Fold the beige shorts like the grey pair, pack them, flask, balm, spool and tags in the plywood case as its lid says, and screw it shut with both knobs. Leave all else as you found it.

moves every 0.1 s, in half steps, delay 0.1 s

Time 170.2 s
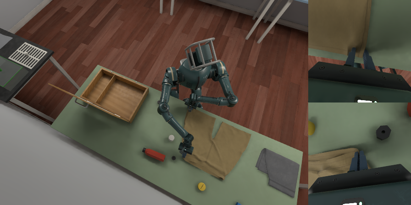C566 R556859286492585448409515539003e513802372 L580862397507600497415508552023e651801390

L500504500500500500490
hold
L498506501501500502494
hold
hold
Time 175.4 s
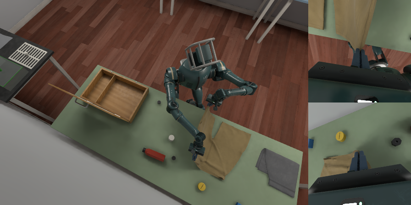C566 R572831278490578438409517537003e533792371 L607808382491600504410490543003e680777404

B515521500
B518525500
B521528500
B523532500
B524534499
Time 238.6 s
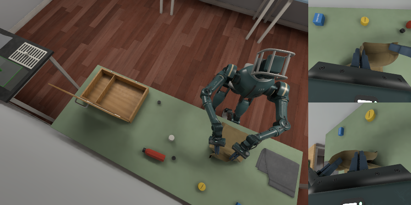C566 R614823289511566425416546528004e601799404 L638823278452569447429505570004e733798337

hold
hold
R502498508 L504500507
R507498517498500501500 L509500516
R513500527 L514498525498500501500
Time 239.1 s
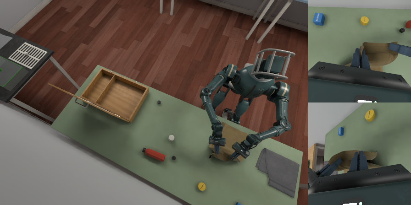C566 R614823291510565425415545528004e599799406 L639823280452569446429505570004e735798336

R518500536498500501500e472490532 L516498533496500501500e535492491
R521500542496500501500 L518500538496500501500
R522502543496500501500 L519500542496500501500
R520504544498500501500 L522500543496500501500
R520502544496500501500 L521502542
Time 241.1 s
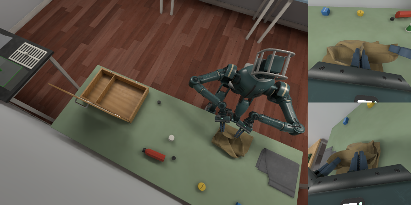C566 R636833334505550413411542519004e581806437 L660833324446552434428512568004e759803332

R509514514e496506508 L507514515496500501500
R504508507498500501500e499498503 L504506507
hold
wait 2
L500500500
hold
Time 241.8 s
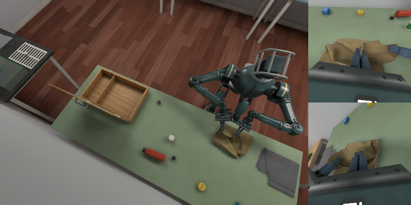C566 R637835336505548413411542518004e581807438 L661835326446551433428513568004e759804332

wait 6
R501502504 L503502503
R502504508 L504506505498500501500
R504508511499500503500 L505510509
R506510513497500503500 L506512513496500501500
R509512514496500501500 L507512517
R507514517496500501500 L507514517496500501500
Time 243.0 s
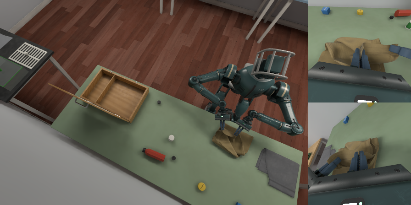C566 R638837339504547412411541518004e580809439 L662838328445549432428513568004e759806332

R507514517 L507514517496500501500
R507512515498500501500 L509512514496500501500
R505508511 L505510511
R502506508499498503500 L504506507
hold
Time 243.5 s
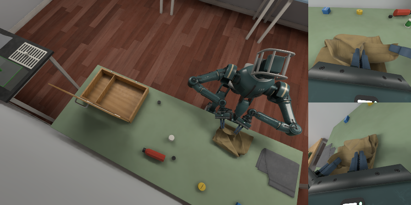C566 R640840342503545411410540517004e580812440 L664841332444547431428514568004e759808332

hold
L500500500
hold
R501500502500500500520 L500500500498500501520
R501500504 L503500501
R500500506497502499526 L505500503498500501526
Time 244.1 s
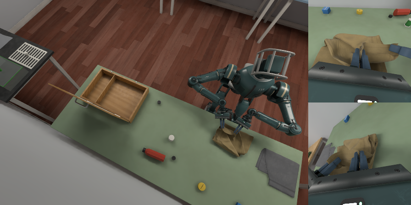C566 R640841343504545411410540516018e580812441 L664841332444546431428514568019e759808332

R500500508 L508500504
R499500509500500500513 L508500504500498500512
R499500509 L508498504
R499500509500500500504 L506498505500500500505
R499498509 L508498504
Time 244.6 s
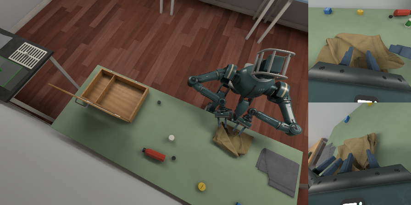C566 R640841345503544410410540516044e580812443 L666841333445546430427514567044e760808332

R500496506 L508498504
R499498504
hold
hold
hold
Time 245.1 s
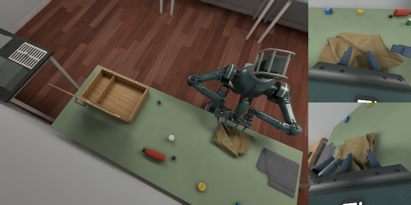C566 R639840347503544410410540517044e579812444 L667840334445546430427514567045e760808332

hold
B493500500
B480500500
B465500501
B454500501
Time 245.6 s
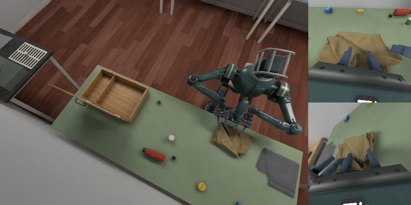C566 R643841354504544410410540516044e583812451 L671841341445546430427514567045e764808339

B450500501
B456500501
B468500500
B485500500
hold
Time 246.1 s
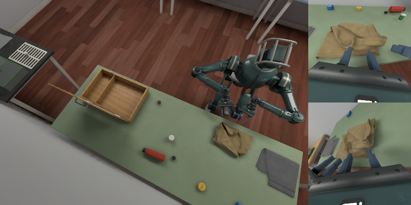C566 R652840372504544410410540516044e592812469 L680840359445546430427515567045e773808357

hold
hold
hold
hold
R499498498501498502500 L499498498504496501500
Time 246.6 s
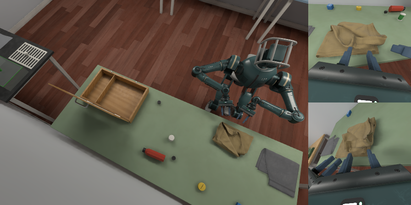C566 R652840371504544410410540516044e591812468 L679840359445546430427514567045e773808357

R496494495503496503500 L501496496509492503500
R493492492504494505500 L500494492513490507500
R491490490504492507500 L499494490517486507503
R490490488506490506500 L499494490521482506500
R489490487507490508500 L499494490523482507500
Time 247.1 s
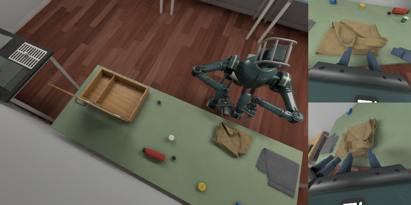C566 R650838369506547412407536512044e591809469 L679839357449551431421504561048e771808357

R489490485507490508500 L499494490522482510500
R491490484507490508500 L498492488522480510503
R491490484507490508500 L496492489523480507500
R489490485505490509503 L496494489523482507500
R489492485505490509500 L496496489521482508500
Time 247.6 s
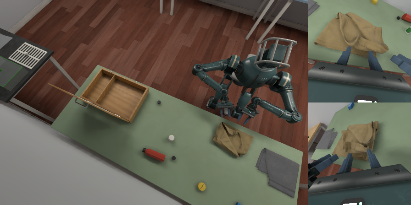C566 R647835365511553416404528505044e591803468 L679837354457563435411485544051e769809357

R489494485507490508500 L496496489522480510503
R488494483507490508500e502476493 L497496490522480510500
R490494480506490506500 L497496490521482508500
R488496481507490508500 L497496490523482507500
R488496483507490508500 L495498489524482509504
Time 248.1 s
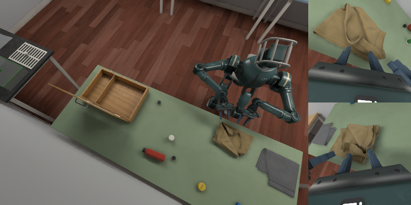C566 R644834360515559421402520497047e592798465 L678836351463572442407471522054e767810357

R488496483507490508500 L495498489522480510500
R488498481505490509500 L495500489521480508500
R488500481505490509500 L495500491523482507500
R488500481507490508503 L495500491523482507503
R487498479507490508500 L495500489522482510500
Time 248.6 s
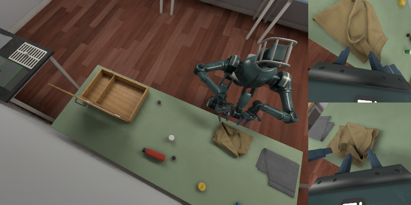C566 R641833355517565426401513489047e594796461 L676836348467581452408461497060e764812357

R489500478506488506500 L495500489521480508500
R489500478506488506500e509492481 L495502489520478504500
R487502479506488506500e509494481 L495502489518478503503
R487502479504488507500e509496481 L496502489517476501500
R489504478504488505500 L495502489516474499500
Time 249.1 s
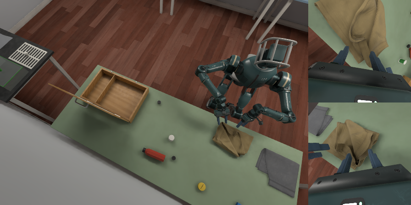C566 R637834349521571433403507477050e596794455 L675836345472589463414460468064e760813358

R488504476504486505500 L495502489516474497500
R488506474506486505503 L495504489518476497503
R488506474506486505500 L495504489518476498500
R488506474506486505500 L493504490516474499500
R488508474504488505500 L493504490516474499500
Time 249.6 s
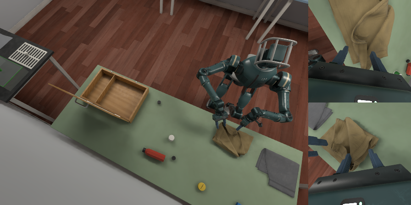C566 R634835342526575439406504466053e599796448 L673837342481594472423468445067e753812359

R487510473504488505500 L493504490516474499503
R487510473506486505500 L493506490516474497500
R487510473506486506500 L492508488516476497500
R485510471504488507500 L492508488516476499500
R487512471504488505500 L493506490516474499503
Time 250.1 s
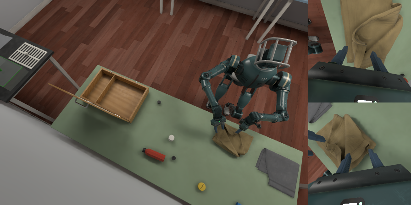C566 R631838335529579446411502454053e605798438 L671838339488598483439479423070e746811361

R487512473506488505500 L491506490516476497500
R488512474504488505500 L491506490514480498500
R492508480503492503500 L494506494510484499500
R494506487503494503500 L497504497508488500500
R496502493
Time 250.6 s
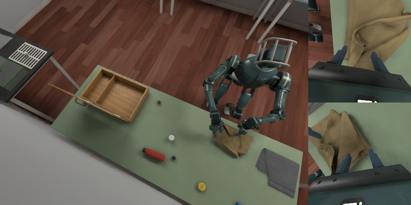C566 R628840328532582452416501445053e612800429 L669840336492599494455491411073e740810363

L499500498
R500500500
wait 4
L499500498
hold
hold
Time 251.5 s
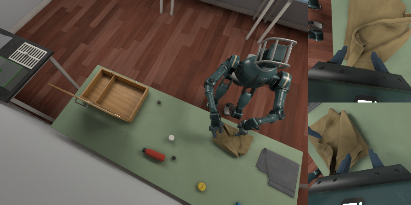C566 R627841328531582453417500444053e613800429 L669840336492600495456492410073e740810363

hold
L500506500
L500516500500498500500
L500526500
L501532502
L501534502
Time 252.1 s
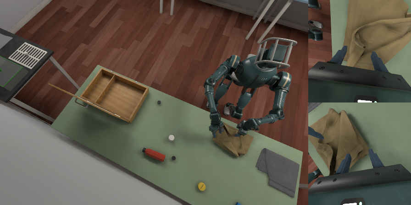C566 R627841328531582453417500444053e613800429 L669844336492600495457492410073e741813363

L500534500
L500528500
L502518499
L503510501
hold
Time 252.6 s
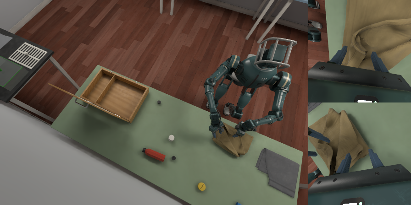C566 R627841328531582453417500445053e613800429 L669851336492600495457492410073e742817363

L500500500
hold
L500498500500500500494
hold
L501500502
L501500504500500500494
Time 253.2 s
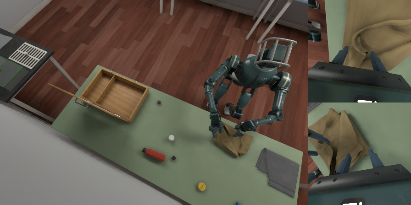C566 R627841328532582453417500444053e613800429 L669851337492600495457492410067e742817363

L501500504
L501500504500500500494
L501500504
L501500504500500500494
L503498503
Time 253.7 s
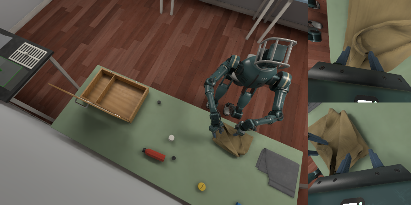C566 R627841328532582453417500444053e613800429 L670851338492600495457492410049e743817363

L503498503500500500494
L501500504
L501500504500500500494
L501500504
L501500502500500500494
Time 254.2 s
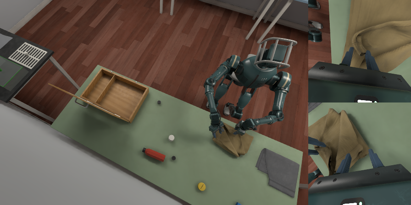C566 R627841328532582453417500444053e613800429 L670851339492600495457492410037e743818363

hold
L500500500500500500494
hold
L500500500500500500494
hold
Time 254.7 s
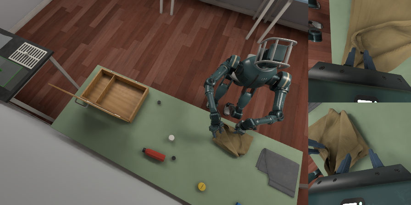C566 R627841328531582453417500444053e613800429 L670851339492600495457492410019e743818363

L500500500500500500494
hold
L500500500500500500496
L503500501498500501500
L503498503495500504497e519498494
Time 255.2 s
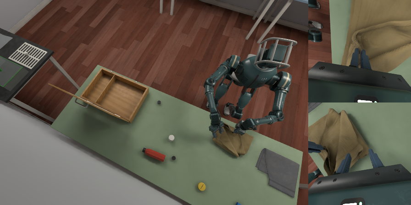C566 R627841328532582453417500444053e613800429 L670851339492599494457491410007e744818363

L506498505487500506500
L508496506482500508500
L509496508478500511500
L509496508476500512497
L511498507476500512500
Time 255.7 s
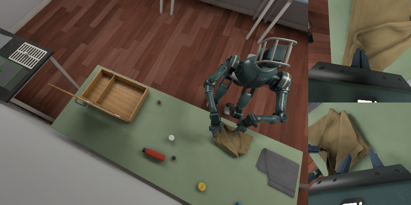C566 R627841328532582453417500444053e613800429 L672850341483596477458472413003e753820360

L511496509474500512500
L509498510474500512504
L509498508476500512500
L511498507476500512500
L511500509474500512500
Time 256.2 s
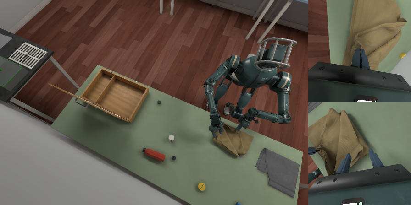C566 R627841328532582453417500444053e613800429 L675849343472585456463448423003e762824359

L509504510474498512500
L509504508474498510500
L509506508474500510500
L511508507474500512500
L511510509476500512500
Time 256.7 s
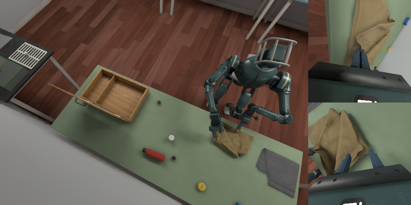C566 R627841328532582453417500444053e613800429 L678851346464568437470427438003e768828360

L509510510478500511500
L506506506482500508500
L506506505487500506500
L503504503493500504500
L501502502496500501500
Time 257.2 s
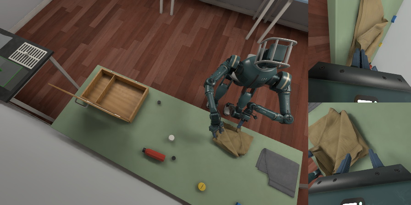C566 R627841328532582453417500444053e613800429 L679853348459556428476417450003e772831361

L500500500
hold
hold
R501504497 L502500499498498501500
R502508493500500500496
R503512491 L505504503496500501500
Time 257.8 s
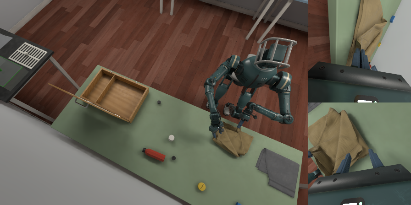C566 R627842327532582453417500444049e613801428 L680853348459555427477416451003e771832361

R505516488499500498496 L507504502494500502500
R505518488 L508502504492498502500
R505520490 L506502505493498504500
R503522491 L508504504493500504500
R503522491498500501497 L510504505492500502500
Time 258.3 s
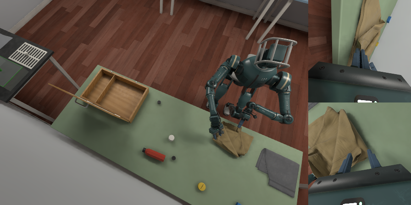C566 R629847324532582453417501444045e616804426 L681854349458549424479413456003e773833362

R504522492 L508504506492500502500
R503520495 L508504504493500504500
R501516496 L507504502495500504500
R501510497 L505502503496500501500
hold
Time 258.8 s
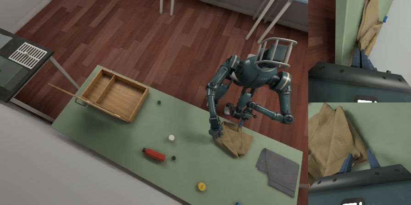C566 R629851323532582452417500444042e617806424 L683855350456543421481410461003e775835362

R500502500
hold
hold
R503500501502500499493
R505500503
R508500504
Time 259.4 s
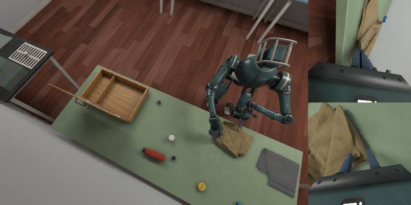C566 R630852323532582453417501444035e617806424 L683855350457543421481410461003e775835362

R506500505501500502493
R503500503
R505500503500500500493
R506500505
R506500505500502500493
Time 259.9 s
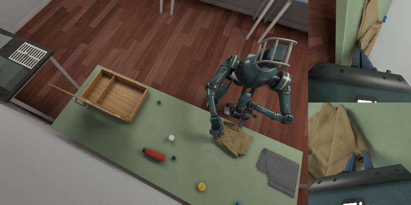C566 R631852324532582453417500444021e616806426 L683855350457543421481410461003e775835362

R506500505
R505500503500500500495
R505498503
R505498503500500500497
R503500503
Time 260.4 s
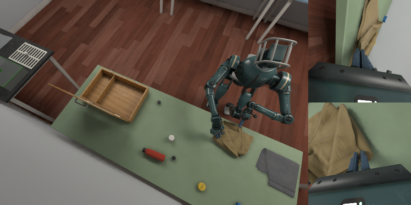C566 R633852325531582453417500445003e615806427 L683855350457543421481410461003e775835362

R501500502500500500497
R500500500
hold
R500500500500500500504
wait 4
R503494501
R507486502499500503500
